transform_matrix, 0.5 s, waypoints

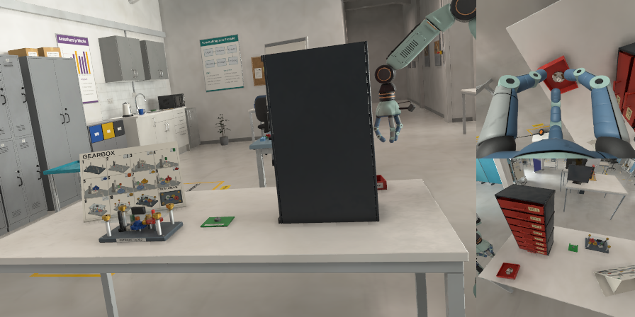R 432 63 201, -1 0 -100, 50 87 -1, 33, tips 0 -25 147, 21 12 147, -21 13 147. Base. Camera -105 1802 472, 59 -79 -16, -81 -58 -12
matrix: -0.868 0.497 -0.006 0.432 0.497 0.868 -0.003 0.063 0.003 -0.006 -1.000 0.201; gripper: 0.033; thumb: 0.000 -0.025 0.147; index: 0.021 0.012 0.147; middle: -0.021 0.013 0.147
base: 0.000 0.000 0.000

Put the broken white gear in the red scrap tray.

done
